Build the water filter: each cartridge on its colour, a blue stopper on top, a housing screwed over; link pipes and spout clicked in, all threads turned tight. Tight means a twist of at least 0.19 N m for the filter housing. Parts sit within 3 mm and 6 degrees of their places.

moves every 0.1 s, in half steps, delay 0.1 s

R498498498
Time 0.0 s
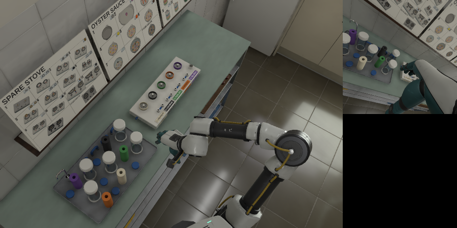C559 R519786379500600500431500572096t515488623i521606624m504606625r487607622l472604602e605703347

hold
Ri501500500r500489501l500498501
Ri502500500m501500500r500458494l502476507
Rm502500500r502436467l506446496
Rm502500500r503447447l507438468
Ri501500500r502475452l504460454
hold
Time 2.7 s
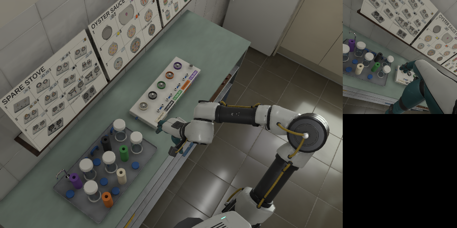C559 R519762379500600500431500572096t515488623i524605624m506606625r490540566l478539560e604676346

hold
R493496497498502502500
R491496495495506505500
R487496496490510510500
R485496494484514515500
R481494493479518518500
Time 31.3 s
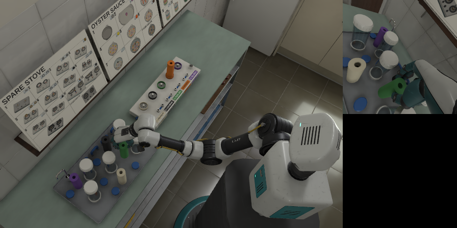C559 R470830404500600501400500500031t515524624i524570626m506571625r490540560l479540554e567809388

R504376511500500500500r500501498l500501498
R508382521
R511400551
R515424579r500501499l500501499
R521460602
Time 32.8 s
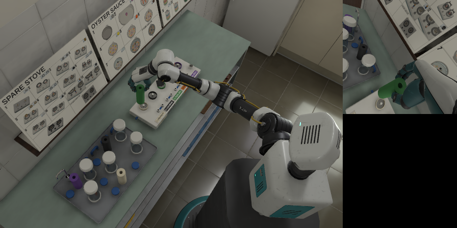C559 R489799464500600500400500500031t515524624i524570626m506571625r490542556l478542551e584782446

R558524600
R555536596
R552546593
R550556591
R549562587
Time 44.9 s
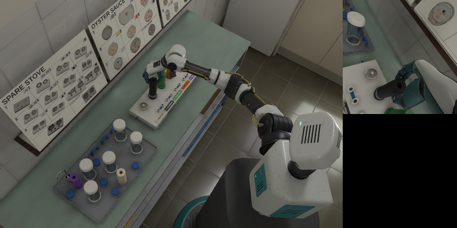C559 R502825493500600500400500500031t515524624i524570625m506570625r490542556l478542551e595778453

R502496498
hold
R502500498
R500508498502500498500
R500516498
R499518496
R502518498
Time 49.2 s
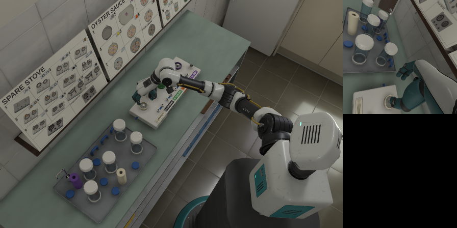C559 R493822458500600501406501465051t515514624i524580626m506580625r490540566l479539559e589788445

R470496385500474500500
R471496389500474500500
R471496389498474500500
R471496389498472500500
R473498387500470500500
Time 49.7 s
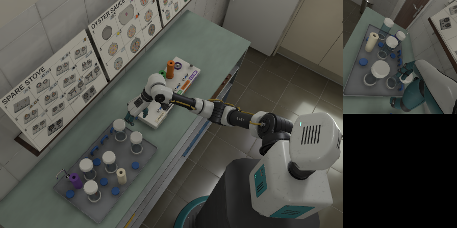C559 R485821431500600501416501445051t515514624i524580626m506580625r490540566l479539559e577798428

R473502389500470500500
R473504387500472500500
R471508389500474500500
R471514389500476500500
R471520391500478500500
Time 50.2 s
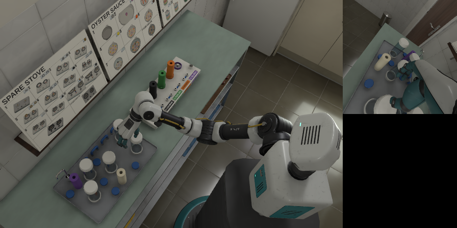C559 R477823404500600501432501426051t515514624i524580626m506580625r490540566l479539559e564802406

R474528395500482500500
R477532400500486502500
R482530418500490502500
R488526441500492502500
R493516469
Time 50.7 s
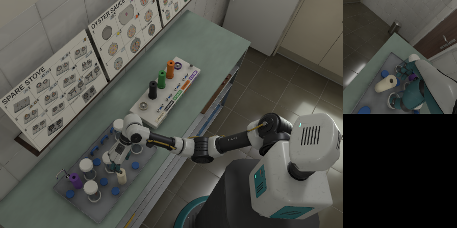C559 R471830379500600500444500417051t515514624i524580626m506580625r490540566l479539559e557801386

R498506488
hold
hold
hold
R501512496
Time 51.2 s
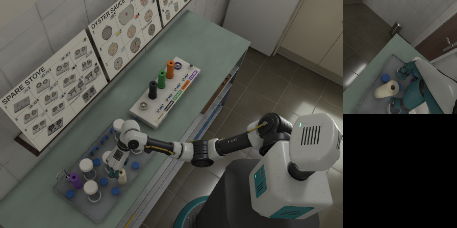C559 R470833375500600501445500416051t515514624i524580626m506580625r490540566l479539559e556801383

R501526494498500498500
R501534496
R502530498500500500500
R502524500
R504518497
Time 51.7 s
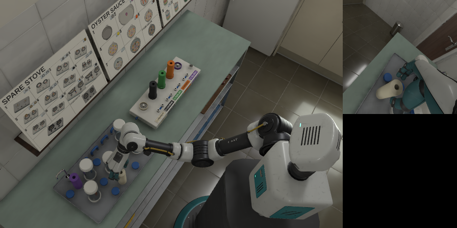C559 R469839375500600500445500416051t515514624i524580626m506580625r490540566l479539559e557801383

hold
hold
R502496498
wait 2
Rt500512500i499488500m500488500
hold
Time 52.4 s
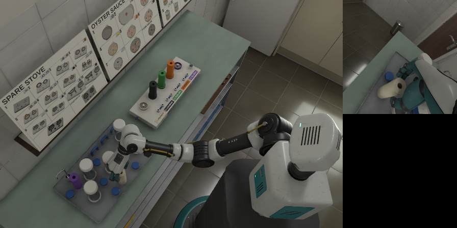C559 R469842375500600500445500416051t515514624i524580626m506580625r490540566l479539559e557802382

Rt500512500i500489500m500489500
Rt500502499i500499499m500500499
Rt501509498i499497499m500498499r500500498l500501498
Rt501515496i499494498m500495497r500500497l501500497
R502488500t501516496i499493498
R502472500t501516497i499490498m500491498r500500497l501500497
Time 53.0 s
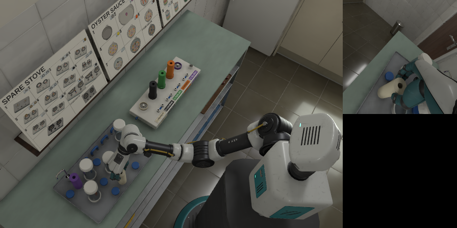C559 R469842375500600500445500416033t515523624i524571625m506571625r490540564l479539558e557802382

R503446506m500491498r500500497
R505418515500502500500l500500498
R507398531500506500500t502516496r500500497l500500498
R510392547500508500500m500493497l500500498
R514396558500510500500
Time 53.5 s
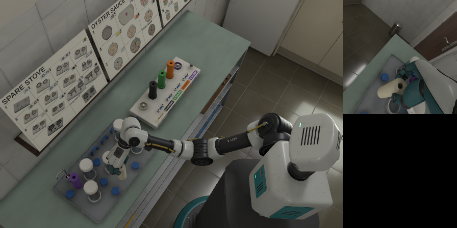C559 R470828378500600500444500417031t515523624i524569625m506570625r491540560l479539554e556800385

R515402566500510500500r499501498l500501498
R516410572500512498500
R516418582500512498500
R519434590500512500500r500501499l500501499
R519448600500512500500
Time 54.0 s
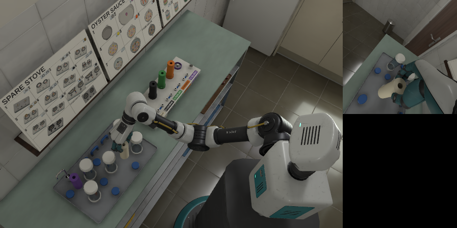C559 R473806395500600500436500423031t515524624i524569625m506570625r490541558l479540552e554795400

R522468606500510500500
R523484610500510500500r500501499l500501499
R525500611500510500500
R527512609500508500500
R528522605500508500500
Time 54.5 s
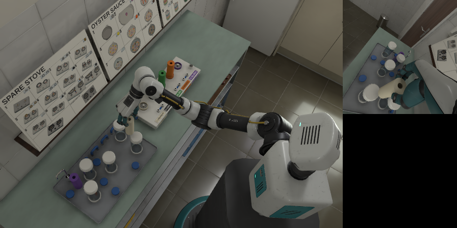C559 R478799422500600500430500429031t515524624i524569625m506570625r490542556l478542551e560789423

R528530605500508500500
R525536601502510500500
R526540603502512500500
R525542601500512500500
R527544601500512500500
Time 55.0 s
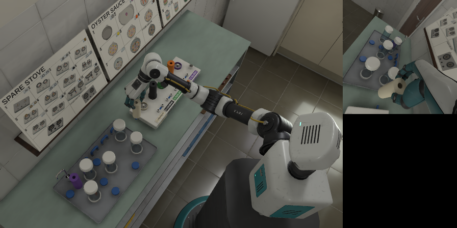C559 R484808449500600500424500435031t515524624i524569625m506570625r490542556l478542551e570784437

R524546595502512502500
R523552589502514502500
R518550570
R513542542502506500500
R507526515
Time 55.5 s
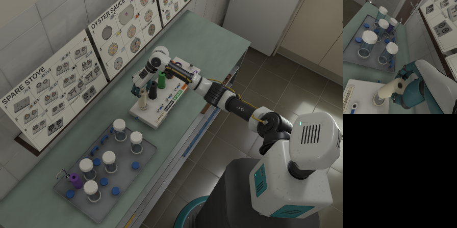C559 R490821473500600499418500443031t515524624i524569625m506570625r490542556l478542551e572779442

R504510501
hold
hold
hold
R504504499498502498500
